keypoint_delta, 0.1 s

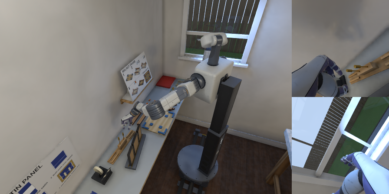R 542 608 1730, -53 -5 85, 80 31 52, 96, tips 15 -12 123, 21 106 124, 4 106 125, -13 107 122, -28 104 102. L -225 1022 926, -11 88 -47, 97 0 -23, 15, tips 15 -25 124, 15 -68 125, 6 -43 75, -10 -40 66, -22 -39 59. Base. Camera 1245, -4 61 79, 100 6 0

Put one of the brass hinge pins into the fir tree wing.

R500500499 L497503501504501498496501500t500500500i500500500m500500500r500500501l500500500
